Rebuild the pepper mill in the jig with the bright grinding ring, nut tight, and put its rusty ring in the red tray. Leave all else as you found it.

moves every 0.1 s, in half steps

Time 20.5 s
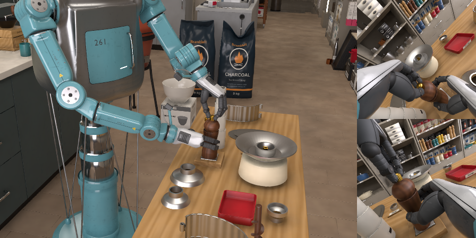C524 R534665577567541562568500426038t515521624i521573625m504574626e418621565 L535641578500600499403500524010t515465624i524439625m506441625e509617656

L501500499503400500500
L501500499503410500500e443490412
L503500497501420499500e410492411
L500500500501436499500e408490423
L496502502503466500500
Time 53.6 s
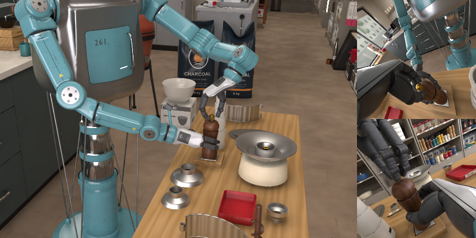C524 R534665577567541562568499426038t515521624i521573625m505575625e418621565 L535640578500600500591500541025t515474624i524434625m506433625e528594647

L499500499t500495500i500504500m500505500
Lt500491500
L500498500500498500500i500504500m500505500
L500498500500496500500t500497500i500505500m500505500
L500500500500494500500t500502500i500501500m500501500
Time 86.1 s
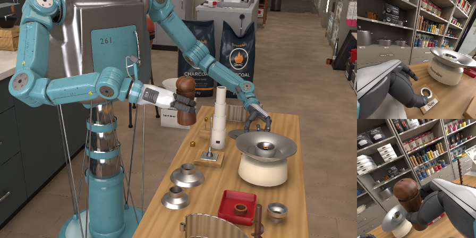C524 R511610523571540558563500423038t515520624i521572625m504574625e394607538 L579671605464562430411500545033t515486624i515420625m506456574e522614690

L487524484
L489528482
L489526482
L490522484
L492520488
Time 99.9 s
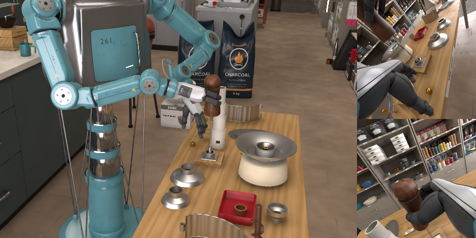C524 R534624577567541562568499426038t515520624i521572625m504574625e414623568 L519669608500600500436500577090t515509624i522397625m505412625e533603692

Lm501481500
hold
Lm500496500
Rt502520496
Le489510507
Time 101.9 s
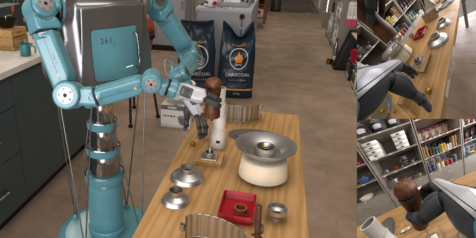C524 R534627577565548559568499427038t515520624i521572625m504574625e415622569 L519670608500600500436500577076t515497627i524407626m506405625e516616699

R502544501 L500518500i500511500m500512500
R500552500 L501518498t500499498i500511500m500512500
R500556500 L501518498t500494499i500512500m500512500
R500556500 L500516500t500488500i500512500m500512500
R499556502 L502516501t500488500i500510500m500511500
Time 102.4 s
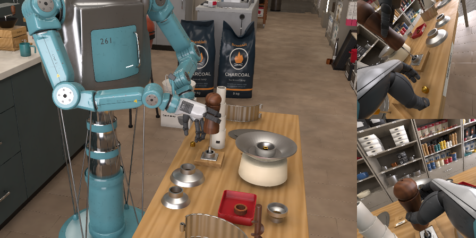C524 R534642577565549558568498427038t515520624i521572625m504574625e414623571 L520675608500600500436500577049t515489624i523425626m506424625e514617699

R497554500 L500516500t500488500i500505500m500505500
R498542499 L500516500t500494500i500501500
R500530497 L500516500i500503499m500503499
R500522500 L500516500i500502500m500502500
R502518501 L500516500t500499500i501500500m500501500
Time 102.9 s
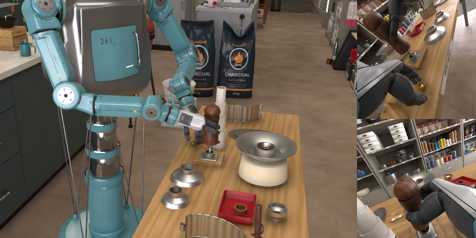C524 R534652577565549558568498427038t515520624i521572625m504574625e414623571 L520679608500600500436500577036t515481624i523430625m506429625e513618699

R502512501 L500512500t500494499i500502500m500502500
R500506500 L500508500t500498500i501500500m500501500
Lt500497500i500502500m500502500
L500502500t501492499i499504499m500504499
Lt500499500i500499500m500499500
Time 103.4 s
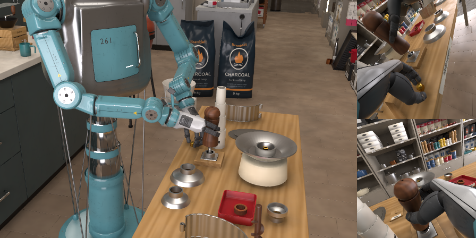C524 R534653577565549558568498427038t515520624i521572625m504574625e415623571 L520681608500600500436500577027t516474624i524433625m506432625e512619698

R500500500 Li500498500
hold
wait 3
Lt500495500i500505500m500505500
Lt500489500i500510500m500511500
Lt500489500i500511500m500511500
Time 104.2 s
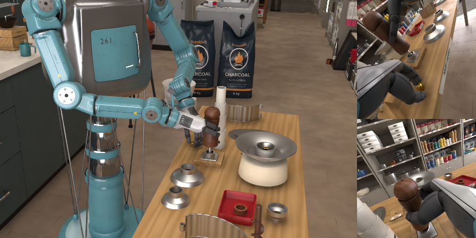C524 R534653577565549558568498427038t515520624i521572625m504574625e415623571 L520681608500600500436500577023t515472624i524434625m506434625e512619698

Lt500496499i500502499m500501499
Lt500501500i500501500m500501500
Lt500496499i499502499m500503499
Lt501489497i499507499m500508498
Lt502482494i498510497m499510496
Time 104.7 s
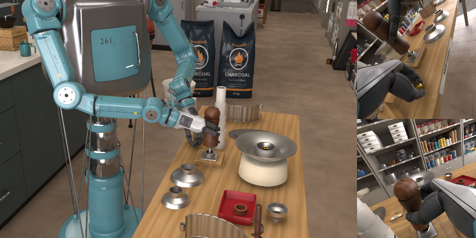C524 R534653577565549558568498427038t515520624i521572625m504574625e415623571 L520681608500600500436500577012t515467624i524440625m506440625e512619698

Lt502482494
Lt501483494
L500498500
R500506500 L500492500i499509497
R500514500 L500482500
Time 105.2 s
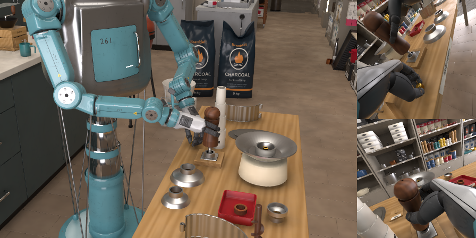C524 R534654577565549558568498427038t515520624i521572625m504574625e415623571 L520680608500600500436500577010t516465623i523440625m506441624e512619698

R500524500 L498466499498500499500
R499532502 L495448496496498499500
R499534502 L491426489493492499500
R498532499 L489408482490486499500
R498526499 L489400472492478501500e500512466
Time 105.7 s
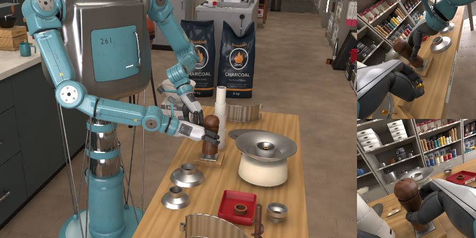C524 R534662577565549559568498427038t515520624i521572625m504574625e416622570 L518664605501600495432505573009t515465623i524441625m506441624e513618698

R500518500 L491402464493472502500
R500512500 L498412456497468503500
R500508500 L505422451500464503500
L513436451502462501500
L520450452503462503500
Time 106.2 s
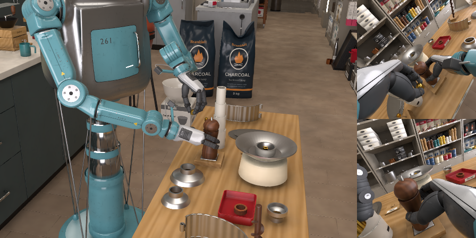C524 R534665577565549558568498427038t516520624i521572625m504574625e418622570 L519642594501600492413505548009t515465623i524441625m506441624e510624676

L526464454503462503500
L530474455504464501500
L535484459504464501500e497482424
L538492462506462502500
Rt500520496 L540500466504462501500e482484435
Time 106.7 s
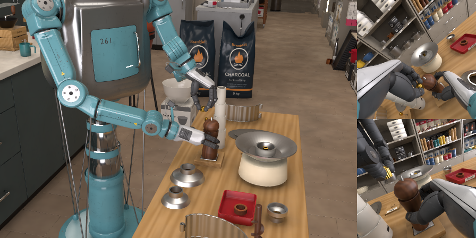C524 R534665577565549558568498427038t516520624i521572625m504574625e418622570 L528635582500600497401501515009t515465623i524441625m506441624e508620653

L539504470506466500500e471488441
L531506479506474500500e477488456
L520506486503482500500e488490471
hold
L504500498
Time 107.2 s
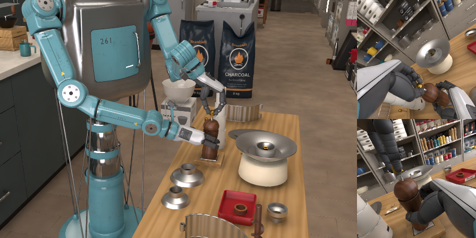C524 R534665577565549558568498427038t515520625i521572625m504574625e418622570 L534637577500600500400500494009t515465623i524441625m506441624e504617643

hold
Lt500484494
hold
L499502502500498500500
L497506500
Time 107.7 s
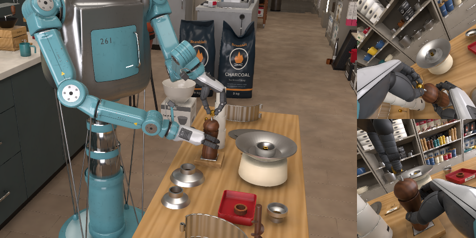C524 R534665577565549558568498427038t515520625i521572625m504574625e418622570 L534637578500600500400500493009t515465623i524441625m506441624e504618643

L497510500
L497510500
L497510500
L500510500
L500510500
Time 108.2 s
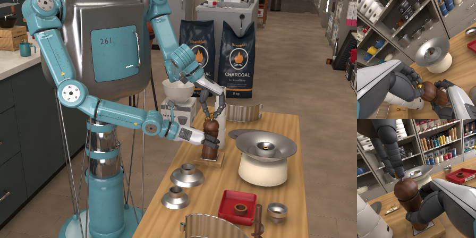C524 R534665577565549558568498427038t515520625i521572625m504574625e418622570 L534640577500600500400500493009t515465623i524441625m506441624e503618643

L500508500
L500506500
L500504500
hold
hold
L502502501500544500500
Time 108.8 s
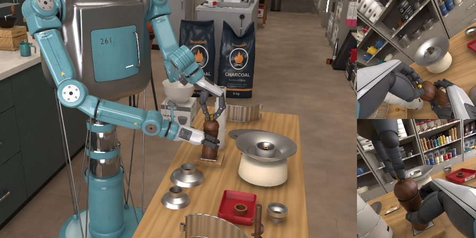C524 R534665577565549558568498427038t515520625i521572625m504574625e418622570 L534640577500600500400500497009t515465623i524441625m506441624e502619644

L502502501502590501500
L503502503500610500500e561504589
L502502501500612500500
L502500501500612500500
L502500501500610503500
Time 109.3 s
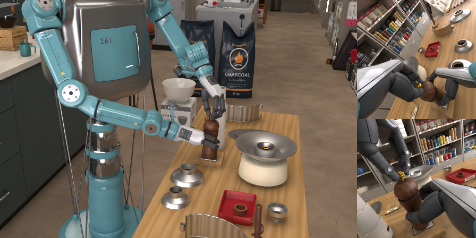C524 R534665577565549558568498427038t515520625i521572625m504574625e418622570 L534641578501600501444500583009t515465623i524441625m505441624e517618664

L502500501500610503500
L500500500499612502500
L500500500499612502500
L503500500500610503500
L501500498500610503500
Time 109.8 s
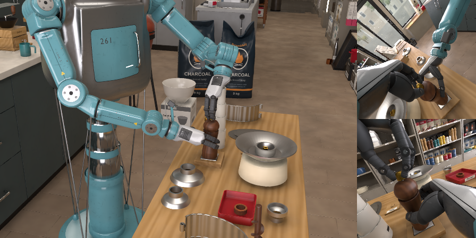C524 R534665577565549558568498427038t515520625i521572625m504574625e418622570 L534641578500600501541499591009t515465623i524441625m505441624e532606668

L500500500499610502500
L500500500500610500500
L498500499500610500500
L498500499500610500500
L500500500500604500500
